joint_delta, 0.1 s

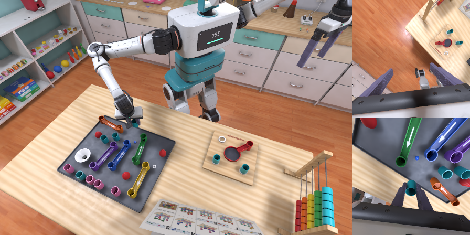R joints 101 119 -120 119 -97 90 28, 143 -492 81, -26 12 -96, -44 -90 0, 32. L joints 137 32 -122 74 -52 99 -147, 496 245 439, 0 0 -100, 0 -100 0, 128. Torso joints 341. Base. Camera 796 -585 899, -54 30 -78, 50 87 -2

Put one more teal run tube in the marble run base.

R526435474540524494607490 L500500500500500500500500 B500500500
